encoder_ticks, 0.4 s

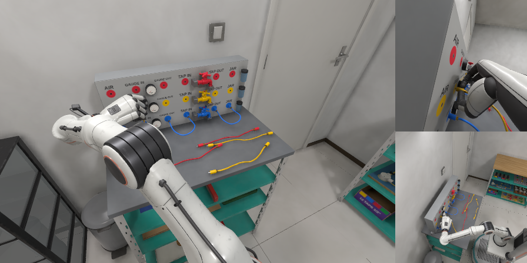R joints -29 41 73 -119 116 99, 770 68 135, 48 -60 -64, -4 -75 66, 0, tips 25 55 153, 26 82 156, 9 64 89, -15 61 79, -32 60 72. Torso joints 357. Base. Head -23 38. Camera 20 123 586, 72 -31 -62, -40 -92 0
1722,2517,2873,690,3363,3173,0,25,55,153,26,82,156,9,64,89,-15,61,79,-32,60,72,357,0,0,2048,1781,2486

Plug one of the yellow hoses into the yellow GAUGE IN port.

1727,2545,2830,681,3371,3156,0,28,78,140,31,58,141,9,64,89,-15,61,79,-31,59,72,357,0,0,2048,1781,2486
